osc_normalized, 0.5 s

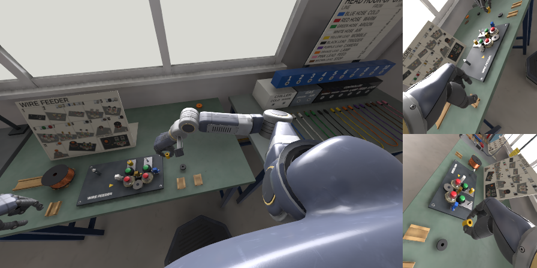R 440 -26 102, 0 0 -100, 45 89 0, 5, tips 15 33 124, 16 61 125, 7 45 63, -10 43 56, -22 42 51. L 400 438 131, 1 -1 -100, -62 78 -1, 17, tips 15 -24 125, 16 -69 126, 7 -43 74, -10 -41 66, -22 -39 59. Base. Head -26 52. Camera 101 -32 637, 56 -27 -78, -44 -90 0

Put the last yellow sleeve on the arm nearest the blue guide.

[0.310, 0.547, -0.052, -0.006, 0.002, -0.409, 1.00, 0.008, 0.000, -0.004, 0.000, 0.000, 0.000, 0.000, 0.000, 0.000, 0.000, 0.000, 0.000, 0.000, 0.000, 0.000, 0.000, 0.002, -0.001, 0.000, 0.000, 0.000, 0.66, 0.000, 0.000, 0.000, 0.000, 0.000, 0.000, 0.000, 0.000, 0.000, 0.000, 0.000, 0.000, 0.000, 0.000, 0.000, 0.000, 0.000, 0.000, 0.000, 0.000]
